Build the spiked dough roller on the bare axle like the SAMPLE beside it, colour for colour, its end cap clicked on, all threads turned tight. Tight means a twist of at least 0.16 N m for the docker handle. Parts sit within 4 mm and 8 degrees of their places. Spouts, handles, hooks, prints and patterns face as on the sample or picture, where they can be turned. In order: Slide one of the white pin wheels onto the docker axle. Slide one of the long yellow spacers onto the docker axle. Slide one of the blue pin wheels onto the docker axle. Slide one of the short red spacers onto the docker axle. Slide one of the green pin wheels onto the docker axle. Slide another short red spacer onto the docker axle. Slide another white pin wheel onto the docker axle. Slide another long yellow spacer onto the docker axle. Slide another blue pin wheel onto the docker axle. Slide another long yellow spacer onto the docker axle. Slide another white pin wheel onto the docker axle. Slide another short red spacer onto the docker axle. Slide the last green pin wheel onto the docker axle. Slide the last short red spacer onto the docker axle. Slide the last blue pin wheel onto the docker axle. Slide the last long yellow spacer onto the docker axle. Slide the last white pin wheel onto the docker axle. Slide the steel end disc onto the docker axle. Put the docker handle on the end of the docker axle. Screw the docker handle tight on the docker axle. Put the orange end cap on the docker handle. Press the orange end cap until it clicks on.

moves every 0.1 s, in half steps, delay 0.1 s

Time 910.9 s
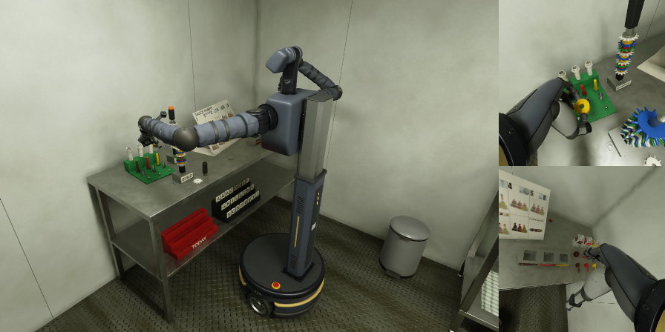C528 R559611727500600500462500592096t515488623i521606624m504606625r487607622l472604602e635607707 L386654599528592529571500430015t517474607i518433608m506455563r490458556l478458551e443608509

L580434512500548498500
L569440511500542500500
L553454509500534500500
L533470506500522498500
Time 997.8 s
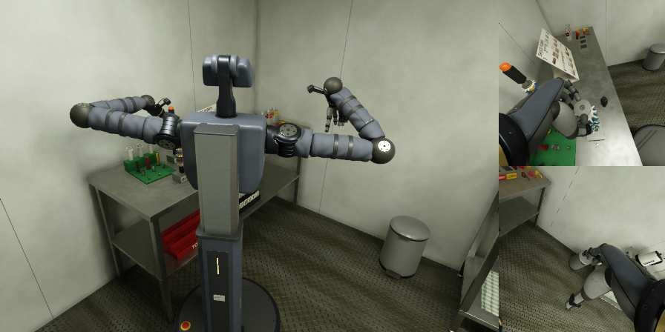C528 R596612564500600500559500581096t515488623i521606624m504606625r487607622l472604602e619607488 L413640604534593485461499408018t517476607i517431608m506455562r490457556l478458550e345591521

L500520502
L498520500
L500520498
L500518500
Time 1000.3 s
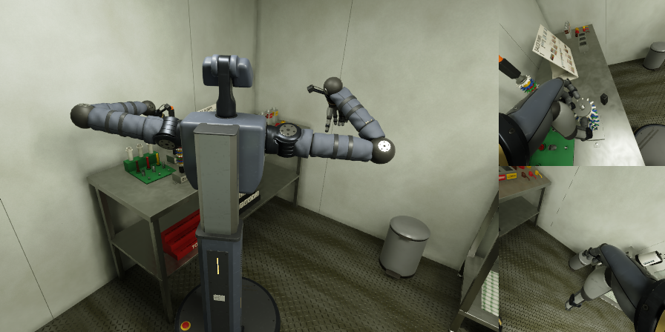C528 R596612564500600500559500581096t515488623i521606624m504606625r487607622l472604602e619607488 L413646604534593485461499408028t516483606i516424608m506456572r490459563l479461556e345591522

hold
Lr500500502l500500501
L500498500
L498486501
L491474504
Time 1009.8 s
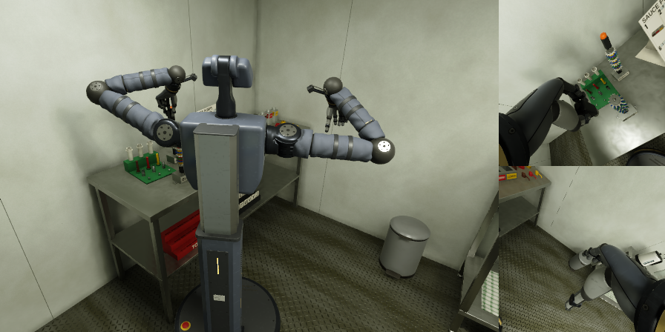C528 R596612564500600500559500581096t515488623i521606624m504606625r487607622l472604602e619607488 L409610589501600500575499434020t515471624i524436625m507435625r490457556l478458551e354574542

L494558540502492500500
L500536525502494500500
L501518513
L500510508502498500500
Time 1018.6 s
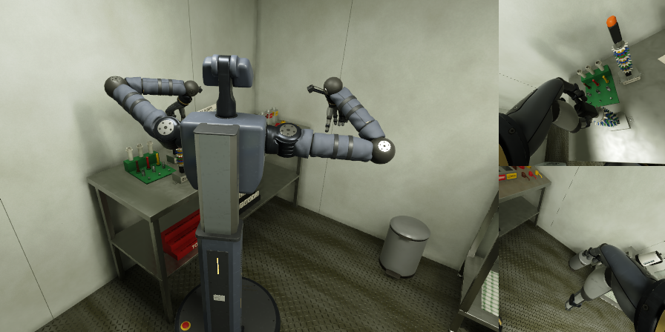C528 R596612564500600500559500581096t515488623i521606624m504606625r487607622l472604602e619607488 L412627604500600500592500461029t515475624i524431625m506430625r490460566l478461560e364573560

Li500502501r500500501
Lt500497500i500502500
Lt502478494i499509497m500508497r500500498l500500498
Lt504463486i498517494m500515493r500500497l500500497
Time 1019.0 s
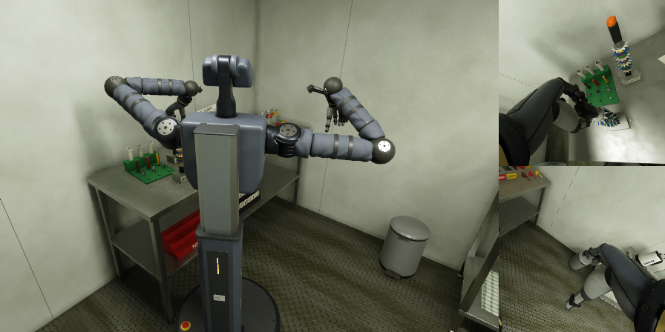C528 R596612564500600500559500581096t515488623i521606624m504606625r487607622l472604602e619607488 L412627604500600500592500461026t515476624i524435625m506434625r490460566l479461560e364573560

Lt504462483i497519493m499517492
Lt504466485r500500497l501499497
Lt503469488i497517494m499515494r500500497
L500498500500508500500t503473490i498515495m501513495l501499498
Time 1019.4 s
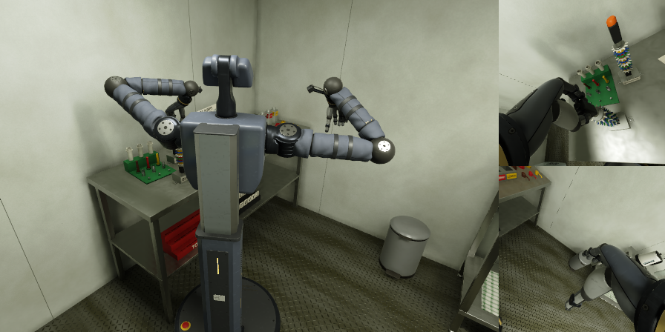C528 R596612564500600500559500581096t515488623i521606624m504606625r487607622l472604602e619607488 L412627604500600500592500461020t515470624i523435625m505435624r490460563l479461557e364573560

L500498500500530500500t502477492i499513496m501510496r500500497l500500498
L500500500500556500500t502481494i499511497m500508497l500500498e466522463
L499500498499584498500t501484496i499509498m500507498r500499497l500500498
L499500498498602500500t501487496i499507498m500506498l500499498
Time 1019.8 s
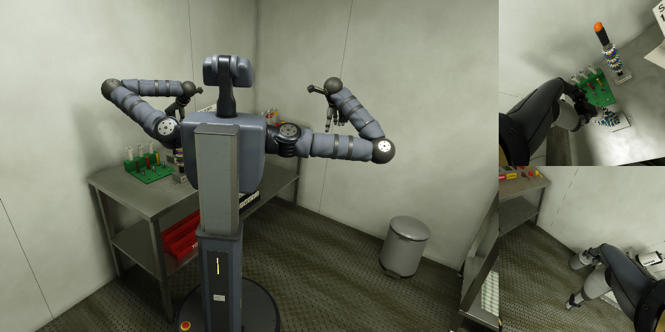C528 R596612564500600500559500581096t515488623i521606624m504606625r487607622l472604602e619607488 L412627604500600500581500441021t515471624i523435625m506436624r490460559l479460554e360575556

L498500500502608500500t500487496r500499498
L500500500502608500500t500489497i500506498m500505498r500499498
L500500500500606500500l500499499
L500500500500604498500t500485496i499509498m499506498r500499499
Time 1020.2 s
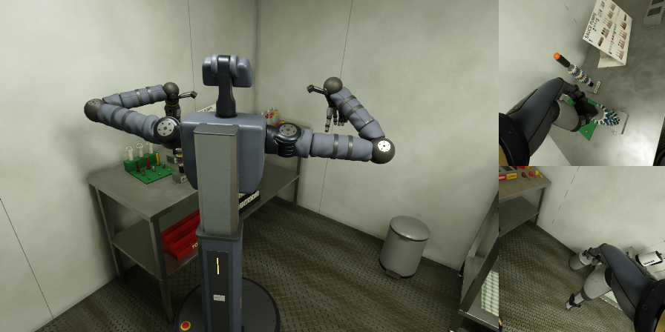C528 R596612564500600500559500581096t515488623i521606624m504606625r487607622l472604602e619607488 L412627604499600500514500401021t516472624i524435625m506436625r490459557l478459552e347594539

L500500500500600498500t500484495m499507497r499498499
L498500500500598498500t500483495i498510497m499508497
L498502500498600500500
L500502500498602500500
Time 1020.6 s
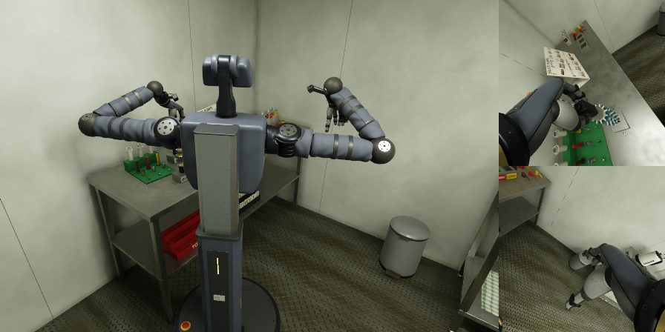C528 R596612564500600500559500581096t515488623i521606624m504606625r487607622l472604602e619607488 L412627604499600500441500419021t516472624i524435625m506436625r490457556l478458551e345604531

L501500502500594498500t500484496i499508498m500506498e510466534
L501500502500580498500
L500500500500556500500
L500500500500526500500
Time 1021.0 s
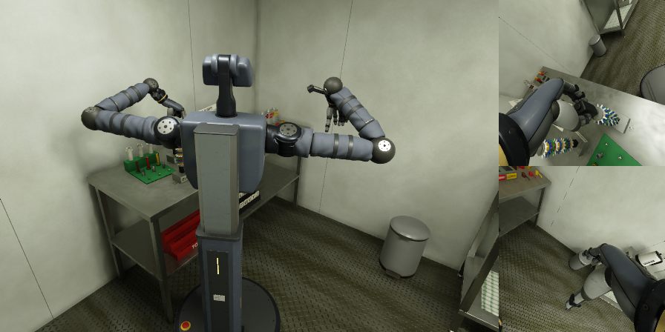C528 R596612564500600500559500581096t515488623i521606624m504606625r487607622l472604602e619607487 L412627604500600500403500476021t515472624i523435625m506436625r490457556l478458551e346598537

Lt500486496
L499500498t500487496i500508498m500506498
L499500498500500500500t500488497i500507498m500505498
Lt499489497
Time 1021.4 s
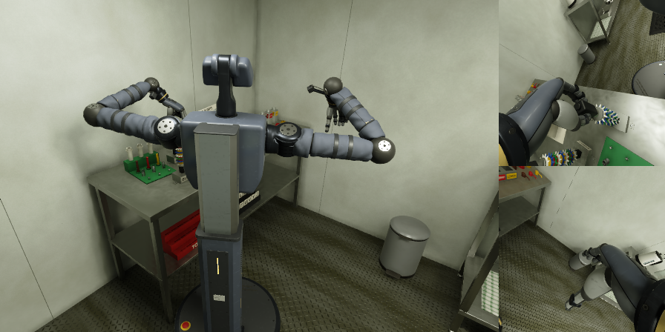C528 R596612564500600500559500581096t515488623i521606624m504606625r487607622l472604602e619607487 L412627604500600500401500487021t515472624i524435625m506436625r490457556l478458551e347596539

Lt500491498i499505499m500504499
Lt500496499i499502499m500502499
Lt500501500i500499500m500499500
Lt500502500i500498500m500498500
Lt500503500i500497500m500497500
Lt500504500i500496500m500496500
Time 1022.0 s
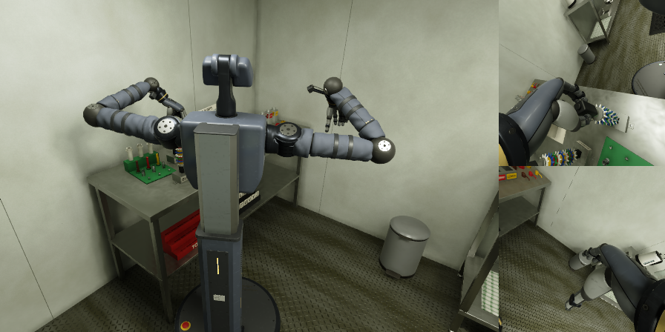C528 R596612564500600500559500581096t515488623i521606624m504606625r487607622l472604602e619607487 L412627604500600500401500487025t515474624i524434625m506434625r490457556l478458551e347596539

Lt500508500i500491500m500491500r500501502l500500502
Lr500502506l501502505
Lr500502504l500502503
Lr501503504l501502505
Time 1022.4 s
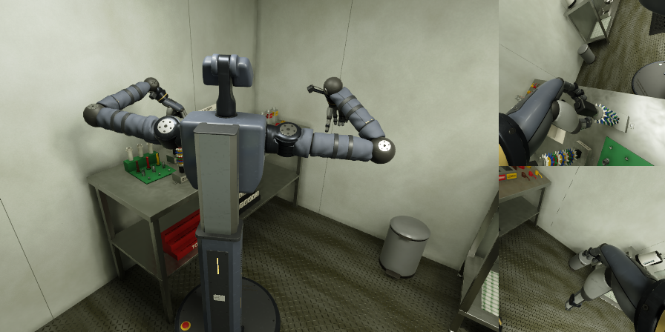C528 R596612564500600500559500581096t515488623i521606624m504606625r487607622l472604602e619607487 L412627604500600500401500487039t515480624i524426625m506426625r490458558l478459553e347596539

Lr501502504l501501504
Ll501501504
L500500500500498500500r500500502
L500500500500480500500r499500501l500500501
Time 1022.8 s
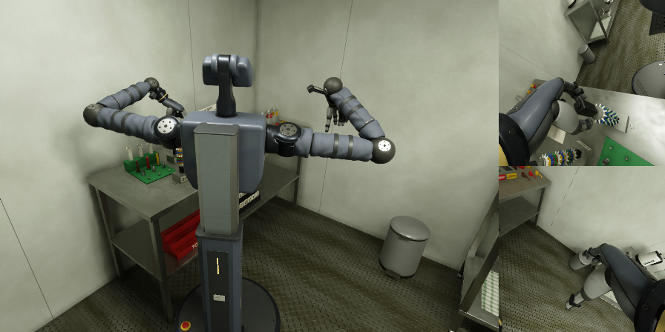C528 R596612564500600500559500581096t515488623i521606624m504606625r487607622l472604602e619607487 L412627604500600500401500487043t515482624i524424625m506424625r491461564l479461558e347596539

L500500500500458500500r499499501
L500500500500432500500r500499501
L499500498500410502500r500499501
L500498498500400500500
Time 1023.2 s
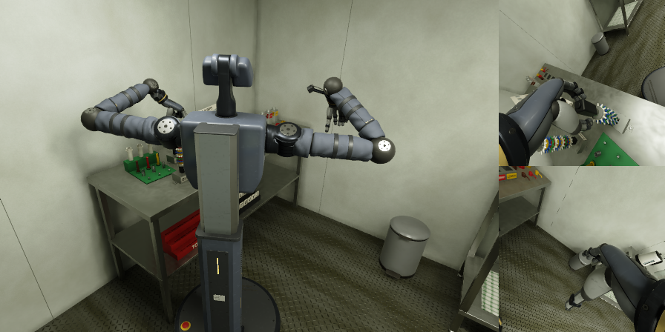C528 R596612564500600500559500581096t515488623i521606624m504606625r487607622l472604602e619607487 L412628604500600500410500457043t515482624i524424625m506424625r490460565l479461559e346600534

L502498500500398500500r500500501
L502500500500398500500
L501500502500398500500
L500500502500398500500e515440545
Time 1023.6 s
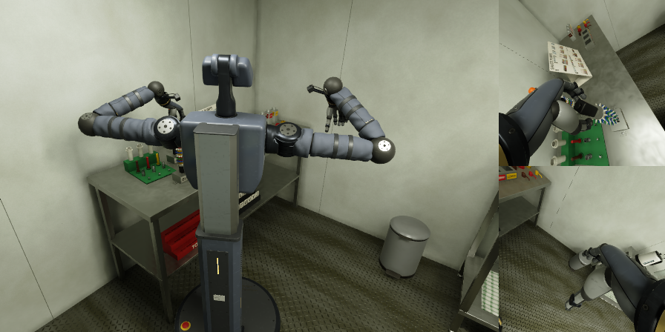C528 R596612564500600500559500581096t515488623i521606624m504606625r487607622l472604602e619607487 L412627604500600500465499406043t515482624i524424625m506424625r490460566l479461559e345602531

L500500502500398500500
L498496501500394500500
L502500500500398500500
L502500500500398502500e564414582
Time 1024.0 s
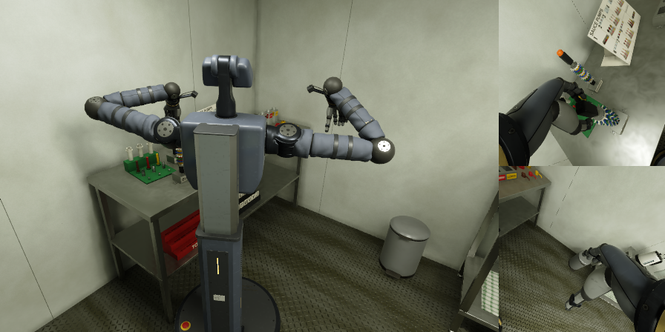C528 R596612564500600500559500581096t515488623i521606624m504606625r487607622l472604602e619607488 L412627604500600500541500409043t515482624i524424625m506424625r490460566l479461559e350587544

L500500500498398501500
L502502500498398500500e568442567
L502502500498400500500e566442550
L500500500498416500500e555456535
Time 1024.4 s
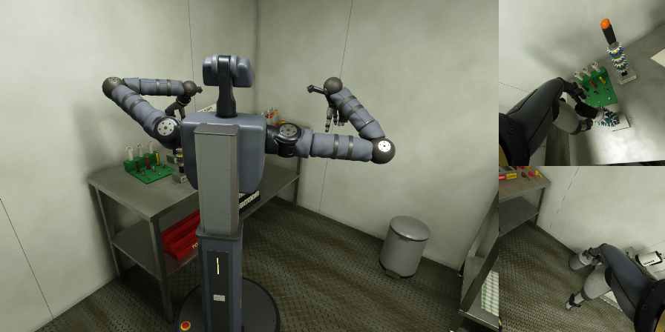C528 R596612564500600500559500581096t515488623i521606624m504606625r487607622l472604602e619607488 L412627604500600500593500463043t515482624i524424625m506424625r490460566l479461559e364571560

L500498500500436500500e539462516
L500500500500462500500
hold
hold
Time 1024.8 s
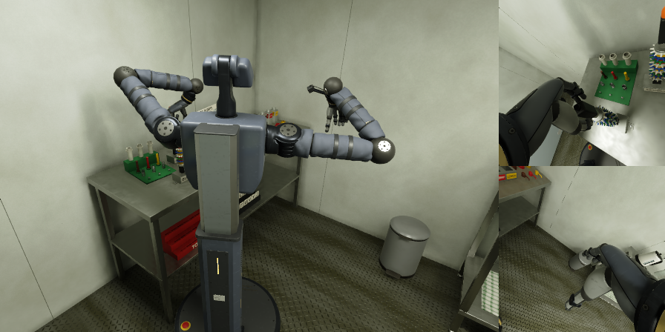C528 R596612564500600500559500581096t515488623i521606624m504606625r487607622l472604602e619607488 L412627604500600500599500512043t515482624i524424625m506424625r490460566l479461559e373563564

hold
Lt500492500i500508500m500507500
Lt500488500i500512500m500511500
Lt500496500i500504500m500503500
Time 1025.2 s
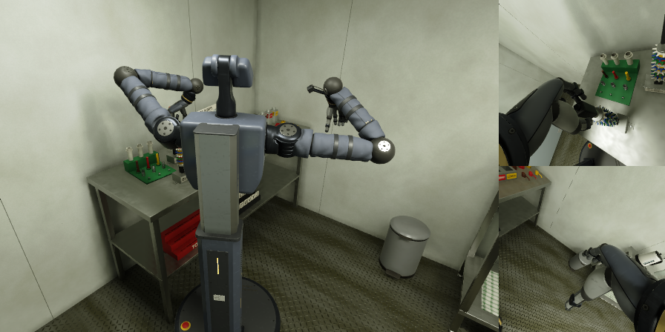C528 R596612564500600500559500581096t515488623i521606624m504606625r487607622l472604602e619607488 L412627604500600500599500513036t515479625i524428626m506428625r490460566l479461559e373563564

Lt501484496i499507498m500507498r500500498l500500499
Lt503470489i498514495m500514494r500500497l501500497
Lt505459481i497521493m499520492r500500497
Li497521493m499519492r500500497l501499497
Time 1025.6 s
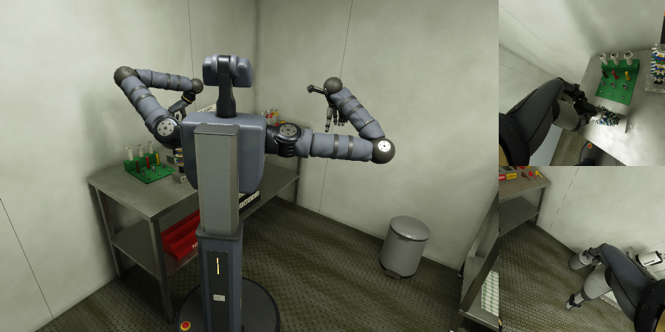C528 R596612564500600500559500581096t515488623i521606624m504606625r487607622l472604602e619607488 L412627604500600500599500512021t515469623i524434625m506434624r490460564l479461558e373563565

Lt504464483r500500497l501500497
Lt504467484i498519493m500516493r500500497l500500498
Lt503471487i499517494m500514494r500500497l500500498
L498500500500510500500t503475490i499514496m499512496r500500497l500500498
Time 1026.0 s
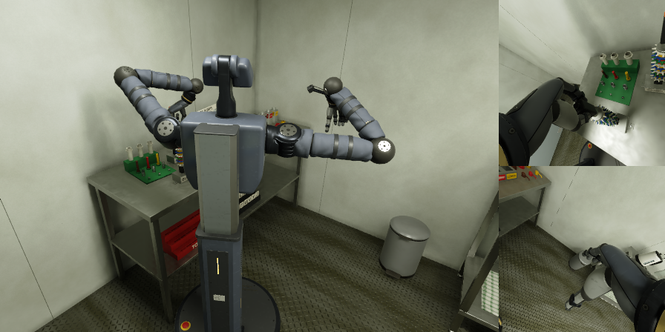C528 R596612564500600500559500581096t515488623i521606624m504606625r487607622l472604602e619607488 L412627604500600500599500512020t515469623i523434625m507434624r490460560l479461555e373563565

L498500500500534500500t502478492i498512496m499510496l500499498e487500484
L500500500500562500500t502480493i498511497m499509497r500499498l500499498
L499500498500588500500t501482494i498510497m500508497
L499500498500604500500t501483494l500499499e432542442
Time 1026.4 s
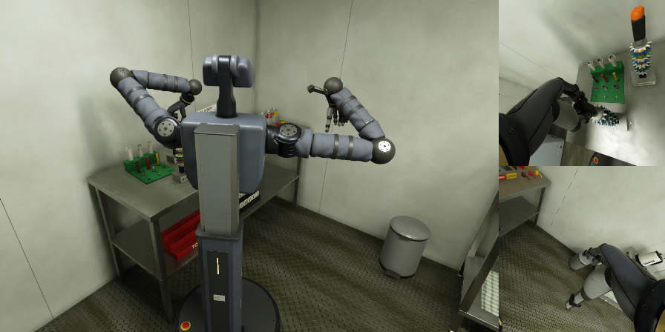C528 R596612564500600500559500581096t515488623i521606624m504606625r487607622l472604602e619607488 L413627604500600500598500478021t516470624i523434625m506434624r491460558l479460552e370564561

L498500500500610500500r499499499l500499499
L500500500500610500500i499510497
L500500500500608500500t501480494i499511497m500509497r499499499
L498500500500606500500t502478492i499512496m499510496r500498499
